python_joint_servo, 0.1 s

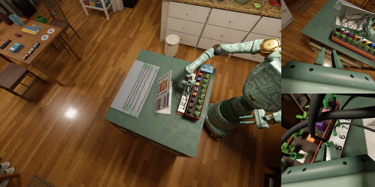R joints 55 46 -66 63 135 -71 -62, 535 -257 961, 15 70 -70, 98 -21 -1, 13. L joints 85 55 -86 144 69 -85 91, 405 122 1166, 62 -34 -71, -48 -88 0, 23. Torso joints 450. Base. Camera 1041 111 2093, -7 -42 -90, -94 34 -9
right.servo_j([0.956, 0.799, -1.151, 1.107, 2.362, -1.236, -1.086])
right.gripper.move(0.013)
left.servo_j([1.485, 0.952, -1.503, 2.511, 1.212, -1.480, 1.594])
left.gripper.move(0.023)
torso.move(0.450)
base.move(0.000, 0.000, 0.000)

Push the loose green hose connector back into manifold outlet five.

right.servo_j([0.958, 0.789, -1.151, 1.099, 2.356, -1.232, -1.085])
right.gripper.move(0.000)
left.servo_j([1.485, 0.952, -1.502, 2.510, 1.212, -1.478, 1.593])
